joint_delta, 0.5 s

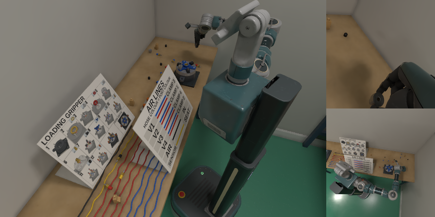R joints 114 74 -117 99 60 -70 71, 560 -445 154, 1 -1 -100, 76 -65 1, 11, tips 15 28 124, 15 62 126, 6 44 63, -10 42 56, -22 41 51. Torso joints 657. Base. Camera -187 590 884, 49 -48 -73, -70 -72 0

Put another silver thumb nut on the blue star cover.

R477426505647470441657489t501512496i502487496m500501500r500502499l500501499 B500500500
